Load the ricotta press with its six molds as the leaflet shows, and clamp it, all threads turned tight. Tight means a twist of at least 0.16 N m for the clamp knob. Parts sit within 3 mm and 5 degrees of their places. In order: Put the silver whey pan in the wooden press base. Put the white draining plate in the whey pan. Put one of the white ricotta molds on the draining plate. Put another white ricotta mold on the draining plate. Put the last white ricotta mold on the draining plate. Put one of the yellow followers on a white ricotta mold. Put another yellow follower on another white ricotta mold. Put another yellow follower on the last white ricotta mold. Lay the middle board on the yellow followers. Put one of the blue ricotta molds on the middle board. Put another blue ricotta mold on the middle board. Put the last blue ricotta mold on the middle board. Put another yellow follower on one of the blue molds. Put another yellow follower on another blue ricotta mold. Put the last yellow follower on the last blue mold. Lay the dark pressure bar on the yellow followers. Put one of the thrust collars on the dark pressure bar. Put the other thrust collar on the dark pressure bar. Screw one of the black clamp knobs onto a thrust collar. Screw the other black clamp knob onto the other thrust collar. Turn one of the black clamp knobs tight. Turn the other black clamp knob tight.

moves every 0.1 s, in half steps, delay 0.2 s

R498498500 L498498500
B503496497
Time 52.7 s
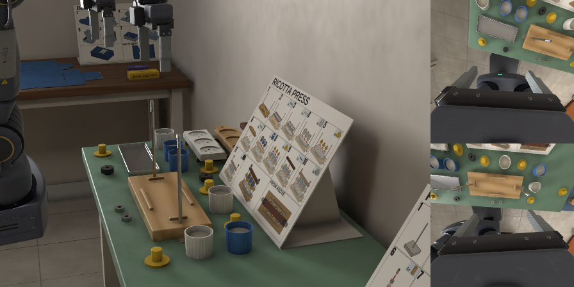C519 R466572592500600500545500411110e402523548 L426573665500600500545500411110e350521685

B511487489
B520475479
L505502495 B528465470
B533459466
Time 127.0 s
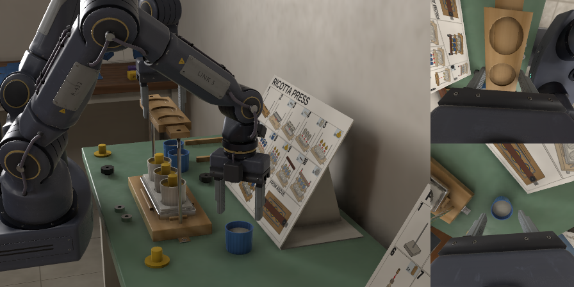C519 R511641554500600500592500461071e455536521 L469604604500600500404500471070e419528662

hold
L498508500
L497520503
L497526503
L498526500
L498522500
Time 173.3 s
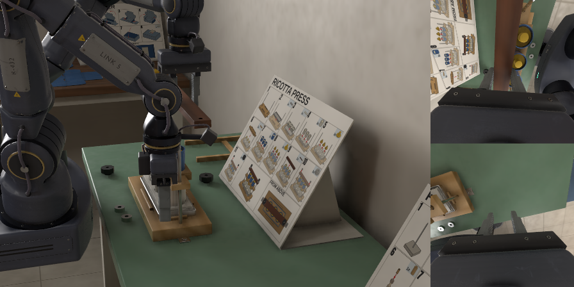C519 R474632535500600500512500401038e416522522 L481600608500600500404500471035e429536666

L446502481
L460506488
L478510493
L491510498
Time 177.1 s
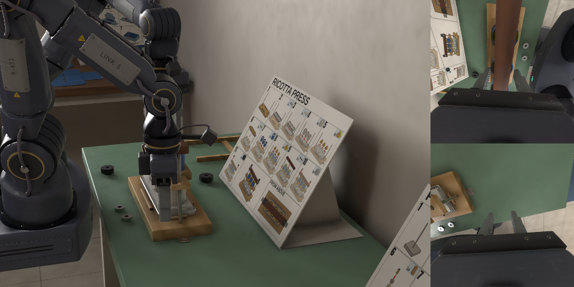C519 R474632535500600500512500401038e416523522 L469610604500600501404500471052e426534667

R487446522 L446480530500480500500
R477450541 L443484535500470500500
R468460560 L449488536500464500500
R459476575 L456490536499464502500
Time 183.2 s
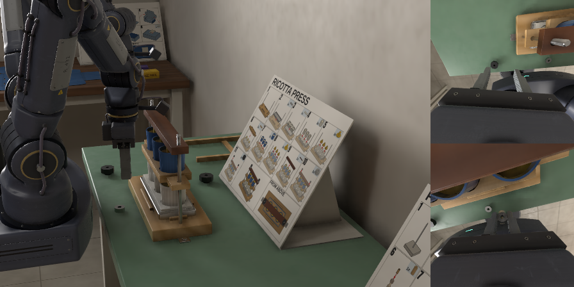C519 R449630588500600500512500401021e433523528 L439617652500600500511500401052e372523673

R516396504
R522396505
R530400505
R538406503
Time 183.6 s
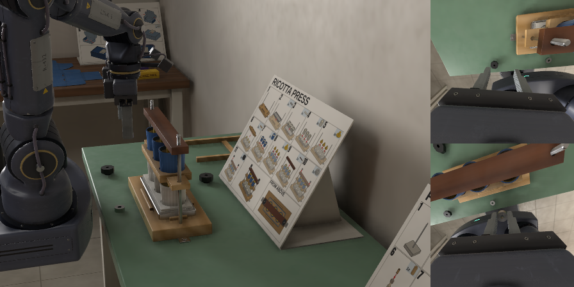C519 R451607589500600500512500401021e420523522 L439617652500600500511500401052e372523673

R548426500
R552448495
R556478486
R558500477
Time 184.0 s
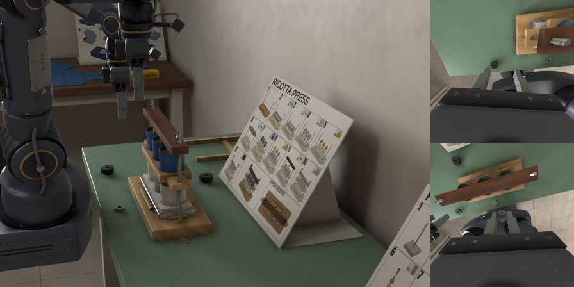C519 R459588590500600500512500401021e420523522 L439617652500600500511500401052e372523673

R558524460
R554540447
R545550435
R531550436
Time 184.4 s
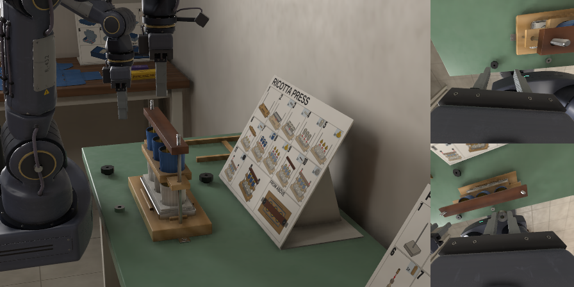C519 R471587585499600500512500401021e423523523 L439617652500600500511500401052e372523673

R517542452
R507530469
R500514485
hold
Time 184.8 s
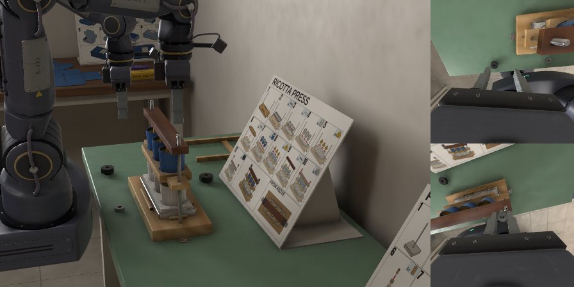C519 R479598572499600500512500401021e421523522 L439617652500600500511500401052e372523673

R498500500
hold
R498500500 L499500496
R498506500 L498506484
R498512500 L500512469
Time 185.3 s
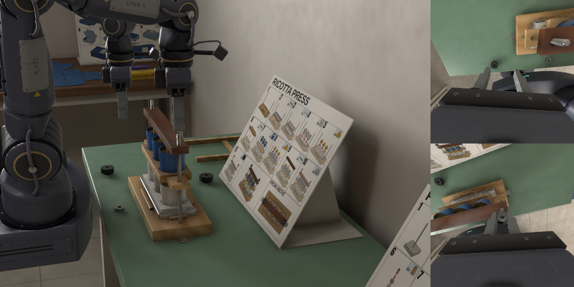C519 R479600570500600500512500401021e421523522 L439617652500600500511500401052e372523673

R498512500 L503520446500500498500
R498508499 L503526425500500498485
R498508499 L502530411501500496500
R500506498 L504528404
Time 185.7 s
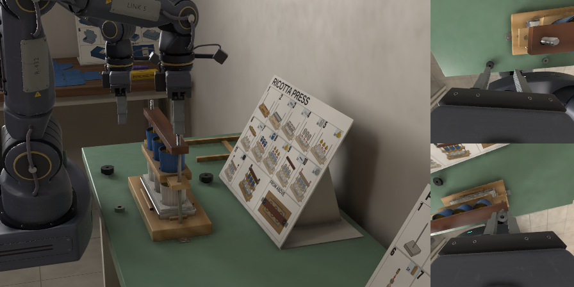C519 R479602571500600500512500401021e422523522 L439620646501600500511500401052e377523675

L505530400499500496500
R498500500 L505532400499500494500
L504534402499498494500e603514457
L503538406499498496500e595518445
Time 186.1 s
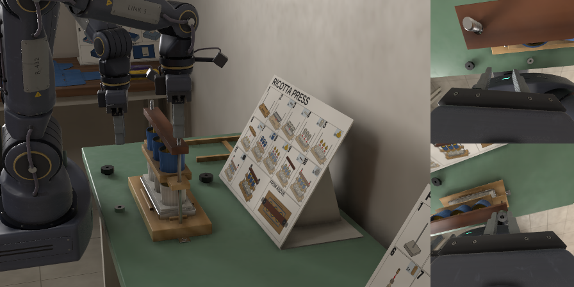C519 R480604570500600500512500401021e422523522 L441627626503600501511501401040e397524674

L504546418499500496500e584520435
L502548437499500496500
L501544463
L500536484
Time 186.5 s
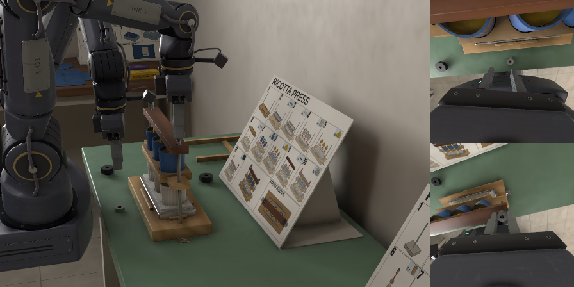C519 R480604570500600500512500401021e422523522 L442636606506600501511501401037e418528662

L499520496
hold
hold
hold
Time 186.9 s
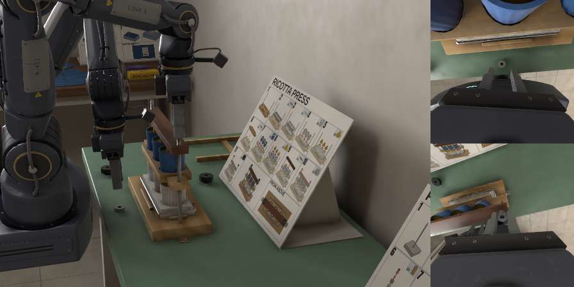C519 R479604570500600500512500401021e422523522 L442643600507600501512500401037e425531654

hold
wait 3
R496510501 L498514500
R496520501 L498534500
R498522500 L498552500
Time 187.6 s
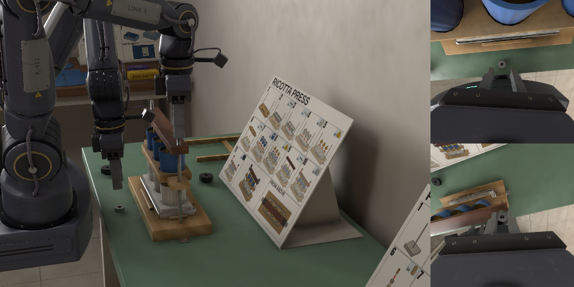C519 R479604570500600500512500401021e422523522 L442643600507600501512500401037e425531655

R498516500 L498560500
R498508500 L498552500
L496536501
L496518501
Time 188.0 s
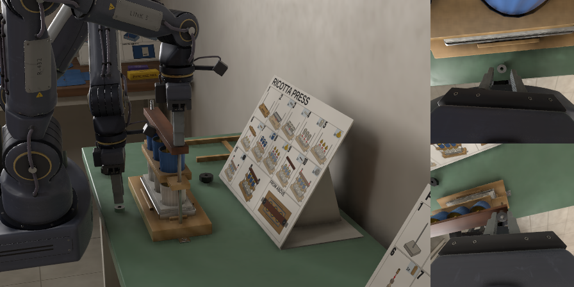C519 R479608571500600500512500401021e423523523 L442654600507600501512500401037e431534648

L498506500
hold
L498498500500500500475
hold
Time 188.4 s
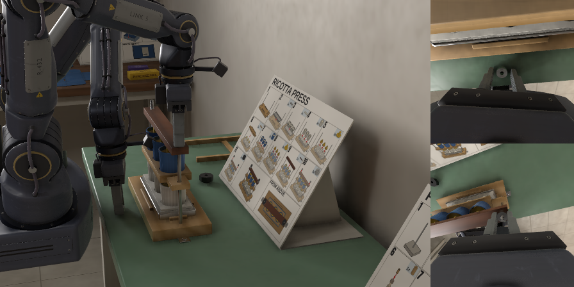C519 R479608571500600500512500401021e423523523 L442659600507600501512500401037e434536644

hold
hold
hold
hold
hold
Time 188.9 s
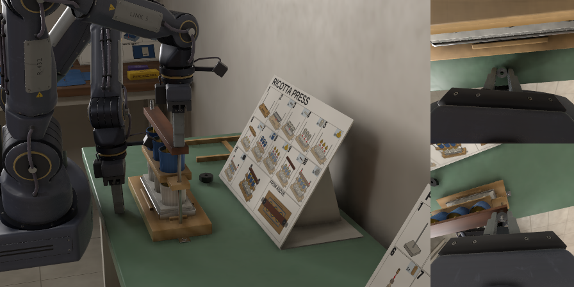C519 R479608571500600500512500401021e423523523 L442659600507600501512500401022e434536644

hold
hold
hold
L499500502
hold
hold
hold
R496500501500500500519
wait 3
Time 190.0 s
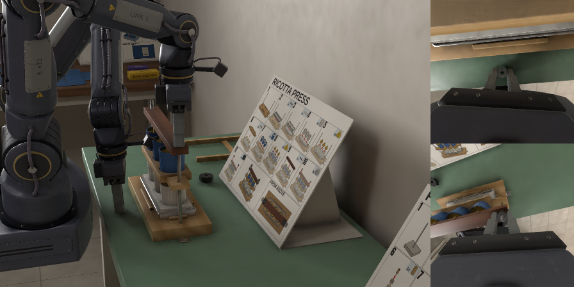C519 R479608571500600500512500401021e424523523 L442659600507600501512500401022e434536644

hold
R498498500
hold
hold
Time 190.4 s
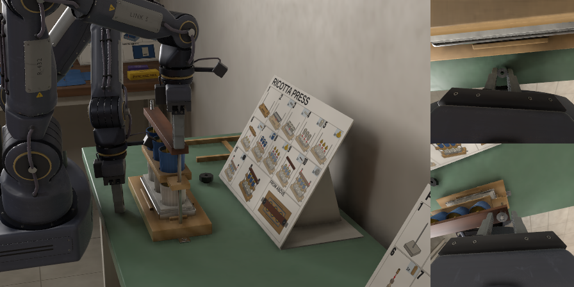C519 R479608571500600500512500401040e424523523 L442659600507600501512500401022e434536644

R498492500 L498492500
R498480500 L498474500
R505476503 L498450500e477484539
R518484508 L499428502
R536492503 L500410506
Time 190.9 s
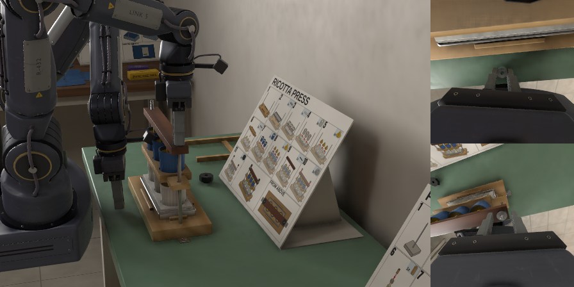C519 R480606570500600500512500401040e423523523 L442655600507600501512500401022e432535646

R548492496500502500500 L502398510
R552496478 L503394514
R554506459500502498500 L507394519
R550516446500504498500 L511398528
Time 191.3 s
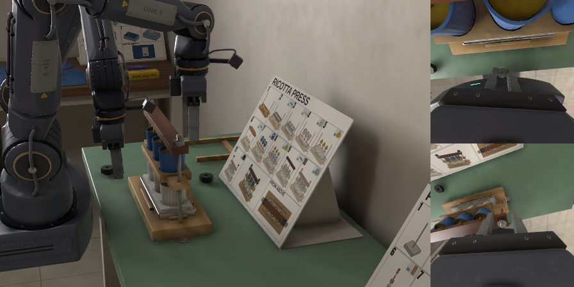C519 R488604570499600500511500401040e428524524 L443635602507600501512500401022e421529658

R545526441 L516402537
R541534450500502500500 L522408552
R533538475500502500500 L527422565
R523536494 L534436576
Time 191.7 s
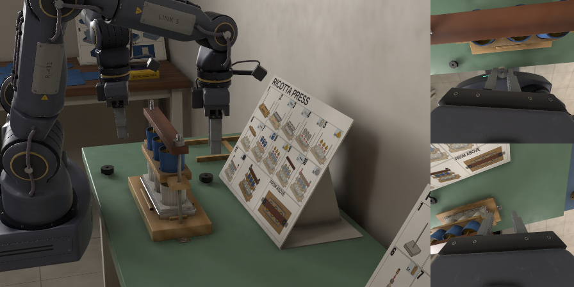C519 R499609558500600500510500400040e433525524 L446613609507600500511500401022e405524668

R515532502 L538448585
R507524504 L537462588
L533478578
L527490563
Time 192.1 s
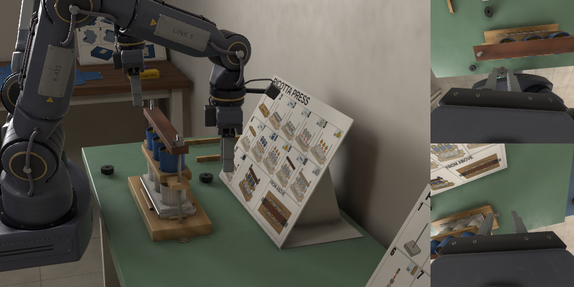C519 R504616557499600500509500400040e440527525 L454601625507600500512499401022e392523674

L516502539
L507506521
R498500500 L502504508
hold
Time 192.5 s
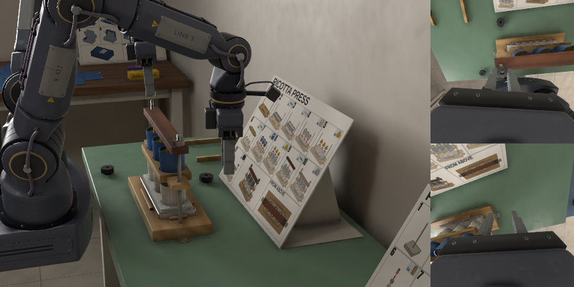C519 R504617557499600500509500400040e440527525 L459599637506600501512500401022e389524676

hold
hold
L498506500
L498512500
L498512500
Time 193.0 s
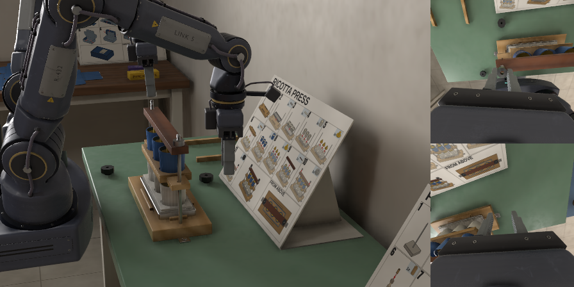C519 R504617557499600500509500400040e441527525 L459600638507600501512500401022e389524676

L498510499
L498508499
L498506500
hold
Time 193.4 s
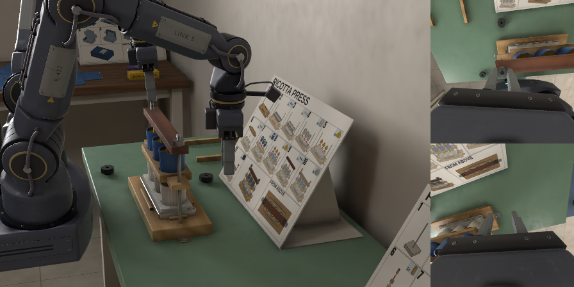C519 R504617557499600500509500400040e441527525 L459603637507600501512500401022e390524676

hold
hold
L496510501
L496520501
L498522500
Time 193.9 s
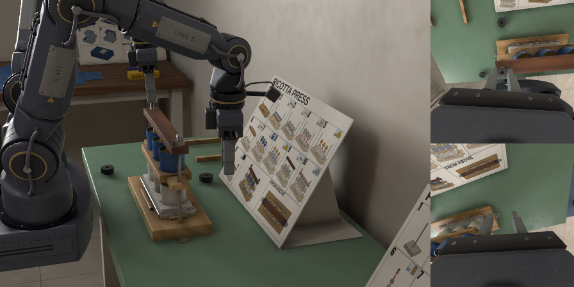C519 R504617557499600500509500400040e441527525 L459603638507600501512500401022e390524676

L498518500
L498510499500500500500
L498502499
hold
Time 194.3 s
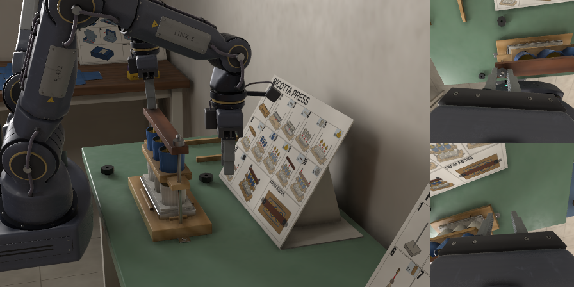C519 R504617557499600500509500400040e441527525 L459608638507600501512500401022e392524676

hold
L498500500500500500519
hold
hold
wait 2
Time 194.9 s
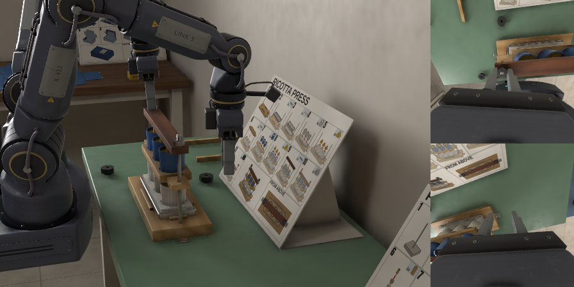C519 R504617557499600500509500400040e441527525 L459608638506600501512500401025e392524676

hold
R496500509 L498490500
R494504526 L498474500
R490508550500502500500 L493464504500502500500
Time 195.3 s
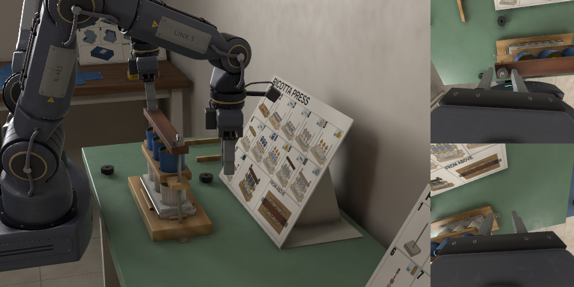C519 R504617557499600500509500400040e441527525 L459608638506600501512500401041e392524676

R488510573500504500500e529508515 L484464508500504500500
R484512591500508500500e537510524 L470474518500508500500
R483510602500512500500e540510535 L454488530500516500500
R482506606500514498509e540510543 L442504538500524502509
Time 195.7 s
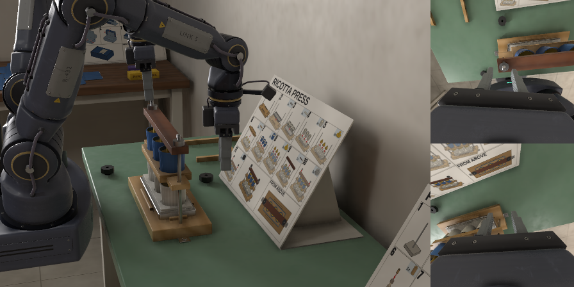C519 R503619570499600500506500400040e444528527 L457601639506600501509500400041e388524676

R480506608500516498500 L436516539500532502500
R481506610502516500500 L437526537501536504500
R483508610502516500500 L437534537501536504500
R484508607500516500500 L443542535499536504500
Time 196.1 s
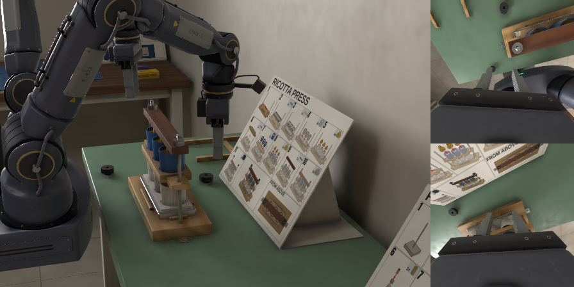C519 R499621593500600499495499400049e453530536 L445603647505600500490500401050e373523673

R482510608500514500500 L446550532501538504500
R482512608502514500500 L452556529501538504500
R482518606502516500500 L459562525500536502500
R483526603500516500500 L468568519502536501500
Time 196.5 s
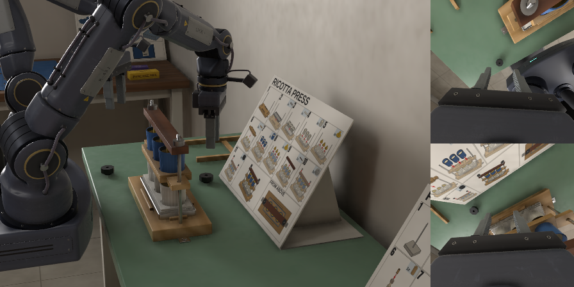C519 R496624616499600499484499401049e460534551 L433613654502600499463500407050e362523669

R484538597500514500500 L475572515502536501500
R487548578502512500500 L484574510502534501500
R490556556502508500500 L487578505502528501500
R494556533e515532535 L490568501502520501500
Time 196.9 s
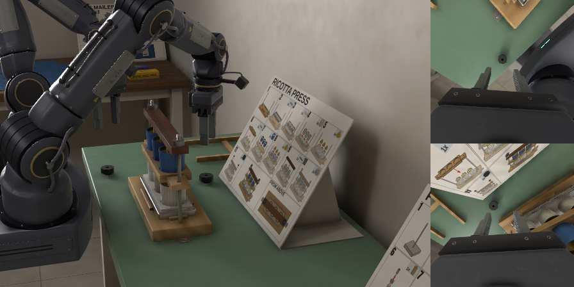C519 R492631638499600499473499404049e464540570 L427628658501600499440500420050e363523670

R496550516501502498500e516526521 L493552498
R499532504e511516510 L497532497500504500500
R498512499e505506503 L500512498
Re502502500
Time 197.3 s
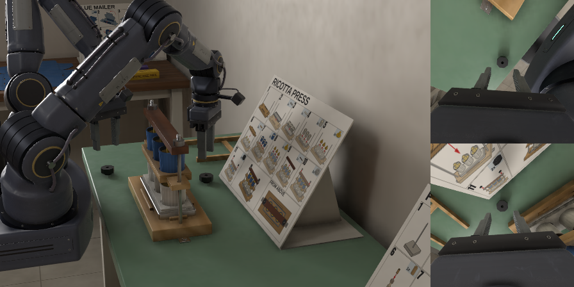C519 R491642645500600499470499405049e467547579 L425642659499600500430499429050e377523675

hold
hold
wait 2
R501498496
hold
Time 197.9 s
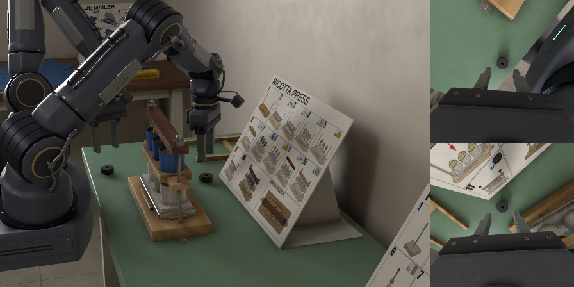C519 R491643645500600500470500405049e468548580 L426643659500600500430499429050e379524676

hold
hold
R498514499
R498532499500502500500
